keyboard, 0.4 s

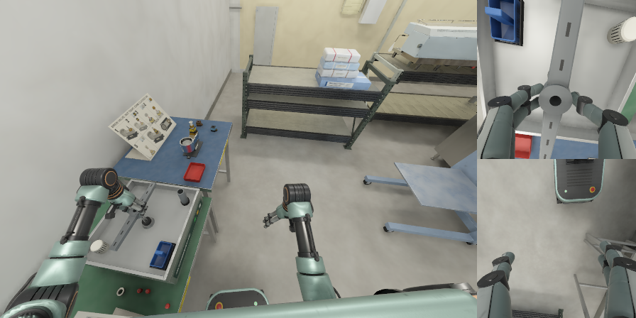R 191 707 277, 0 100 0, -100 0 -7, 126, tips 0 -75 146, 12 74 147, -12 74 147. L -437 657 303, 1 100 0, -100 1 5, 39, tips 0 28 145, 12 -27 146, -12 -28 147. Base. Camera 1661, 0 74 68, 100 0 0

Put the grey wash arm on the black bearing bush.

L> f33 x15
